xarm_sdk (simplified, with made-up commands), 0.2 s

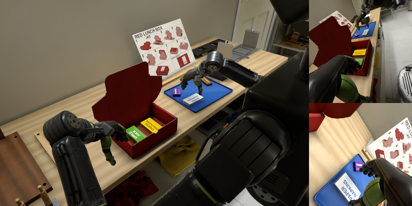R 518 -234 883, 5 -23 -97, 99 16 1, 77, tips 15 1 124, 21 93 125, 4 93 125, -12 94 122, -27 95 107. L 378 291 961, -18 -21 -96, -51 85 -8, 75, tips 15 -1 124, 21 -92 125, 4 -91 125, -12 -92 122, -27 -93 108. Base. Camera -67 532 1482, 61 -54 -58, -68 -74 -3
right.set_servo_cartesian([517.5, -234.0, 882.7, 179.4, 13.4, 98.9])
right.set_gripper_position(686)
right.move_thumb(14.8, 0.8, 124.3)
right.move_index(20.7, 93.1, 125.4)
right.move_middle(4.0, 93.5, 125.1)
right.move_ring(-12.3, 94.2, 121.8)
right.move_little(-27.5, 95.2, 106.9)
left.set_servo_cartesian([378.5, 290.6, 960.7, -175.0, -15.2, -150.3])
left.set_gripper_position(665)
left.move_thumb(15.2, -1.5, 124.5)
left.move_index(21.3, -91.8, 125.0)
left.move_middle(3.6, -91.3, 125.2)
left.move_ring(-12.3, -92.5, 122.1)
left.move_little(-27.4, -93.5, 107.6)
base.move(0.0, 0.0, 0.0)

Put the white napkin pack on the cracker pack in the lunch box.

right.set_servo_cartesian([523.3, -251.5, 875.7, 179.1, 14.1, 93.3])
right.set_gripper_position(688)
right.move_thumb(14.9, 0.5, 124.2)
right.move_index(20.7, 93.3, 125.4)
right.move_middle(4.0, 93.7, 125.1)
right.move_ring(-12.2, 94.3, 121.8)
left.set_servo_cartesian([378.5, 290.7, 960.6, -174.9, -15.2, -150.3])
left.set_gripper_position(660)
left.move_thumb(15.2, -2.3, 124.0)
left.move_middle(3.6, -91.4, 125.2)
left.move_ring(-13.1, -92.4, 121.9)
left.move_little(-27.4, -93.2, 108.5)
base.move(0.0, 0.2, 0.0)
